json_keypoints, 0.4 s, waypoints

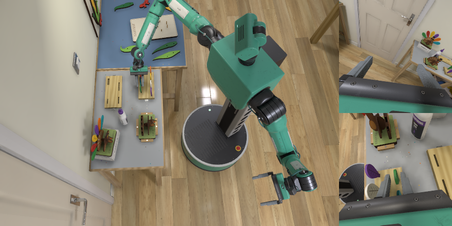R 451 -407 114, 31 56 -77, 87 -49 0, 25. L 319 520 403, 82 -35 -45, -29 -94 19, 110. Base. Camera 776 442 1734, -22 -33 -92, -85 53 1
{"right": {"points": [413.9, -474.0, 206.0, 431.3, -395.9, 113.7, 470.5, -417.8, 113.6]}, "left": {"points": [220.2, 561.3, 457.8, 299.9, 458.8, 416.0, 337.5, 580.6, 390.8]}, "base": [0.0, 0.0, 0.000]}

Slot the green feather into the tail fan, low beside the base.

{"right": {"points": [418.8, -466.1, 194.7, 436.4, -388.2, 102.4, 475.6, -410.1, 102.3]}, "left": {"points": [220.3, 561.3, 457.6, 300.1, 458.7, 416.0, 337.7, 580.6, 390.7]}}
